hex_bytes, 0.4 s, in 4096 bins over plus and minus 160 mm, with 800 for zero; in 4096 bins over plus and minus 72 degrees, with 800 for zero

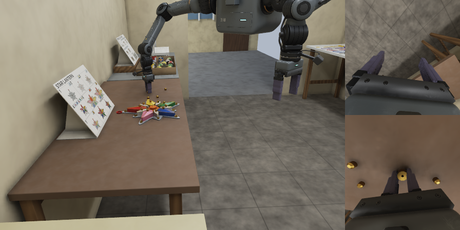R -187 529 1693, 0 100 -1, -43 1 90, 25. L 401 301 873, 0 100 0, -81 0 -59, 94. Base. Camera 545, -1 39 92, 100 4 0

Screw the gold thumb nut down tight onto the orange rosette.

8616B85787FA7FF6FBFF4800800800800800800000800800800
